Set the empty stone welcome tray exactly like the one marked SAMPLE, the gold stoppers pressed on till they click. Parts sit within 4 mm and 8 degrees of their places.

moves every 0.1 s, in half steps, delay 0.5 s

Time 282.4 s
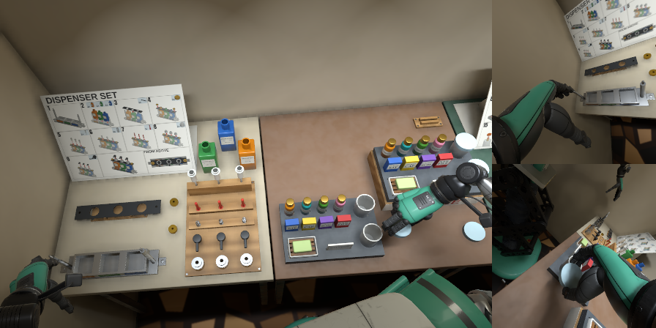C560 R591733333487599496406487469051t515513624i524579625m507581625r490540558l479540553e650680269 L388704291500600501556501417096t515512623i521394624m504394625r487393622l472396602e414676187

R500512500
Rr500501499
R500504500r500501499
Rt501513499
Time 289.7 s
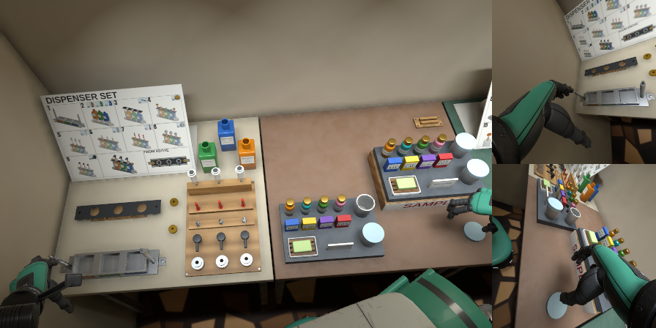C560 R643740337499600501416499554073t516502624i524591625m507591625r490540566l478539559e647681247 L388704291500600501556501417096t515512623i521394624m504394625r487393622l472396602e414676187

R500516500500500500500e502496504
R500508500e500500500
R500506500
hold
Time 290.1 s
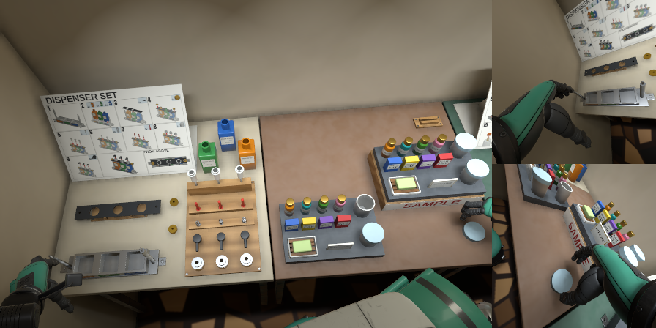C560 R655752338499600501425499566073t516502624i524591625m507591625r490540566l478539559e648681249 L388704291500600501556501417096t515512623i521394624m504394625r487393622l472396602e414676187

hold
hold
hold
R500504497t499502500i500499500
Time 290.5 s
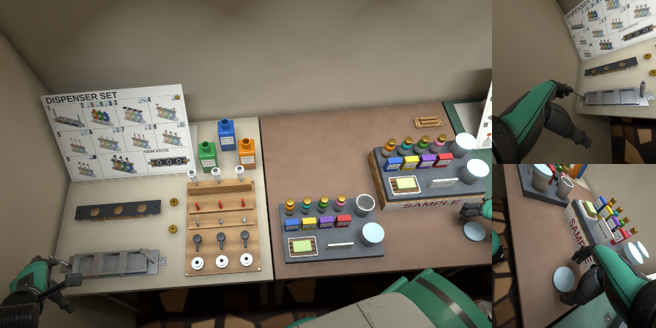C560 R655754338499600501425499566073t516502624i524591625m507591625r490540566l478539559e648680251 L388704291500600501556501417096t515512623i521394624m504394625r487393622l472396602e414676187

R500506494t500506500i500497500m500497499r500500499e501486499
R500508494499500499500t500502500i500498500m500498500r500501500e501484499
R500510497t500503500i500498500e501484501
R499512499t499500500m500499500r500500501e501488501
R500514497i500499500e501492501
R500514497e500498500
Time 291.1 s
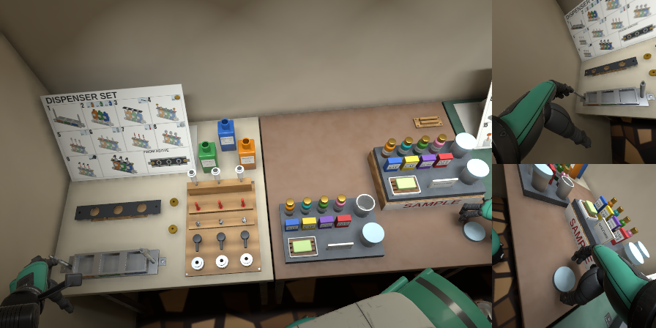C560 R655754337500600501425499566072t515503624i524590625m507591625r490540566l478539559e648681250 L388704291500600501556501417096t515512623i521394624m504394625r487393622l472396602e414676187

R501516499
R500514500
R500512500
R500514500
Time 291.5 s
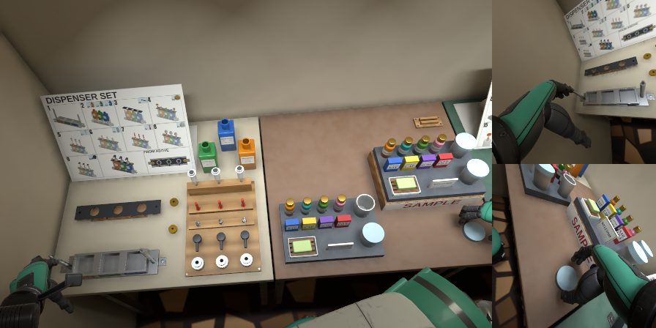C560 R655756337500600500425500566067t515506624i524588625m507588625r490540566l478539559e648678251 L388704291500600501556501417096t515512623i521394624m504394625r487393622l472396602e414676187

R500514500
R500514500
R501514499
R500514500
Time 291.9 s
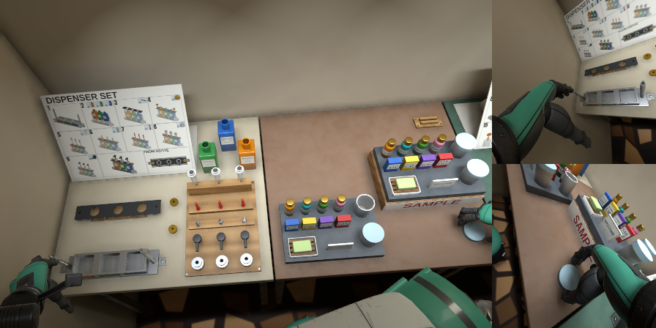C560 R655759336500600500425500566066t515506624i524588625m507588625r490540566l478539559e648679251 L388704291500600501556501417096t515512623i521394624m504394625r487393622l472396602e414676187

R500502500
Rt501500500
hold
hold
